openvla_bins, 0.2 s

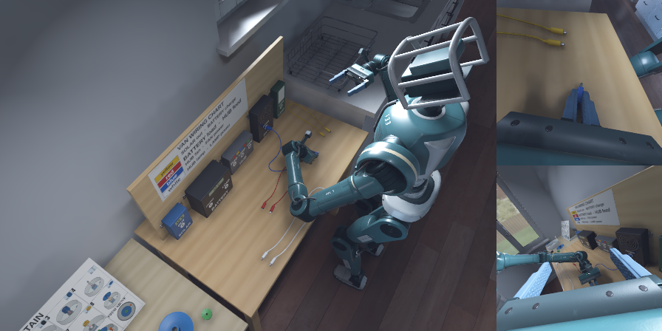R 378 -319 1396, -85 52 -10, -43 -56 71, 110. L 309 -51 1603, 62 8 78, 56 65 -51, 9. Base. Camera 1314, -7 -58 -81

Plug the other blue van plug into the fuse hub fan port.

128 128 128 128 128 128 255 123 118 114 128 131 118 0 128 128 128
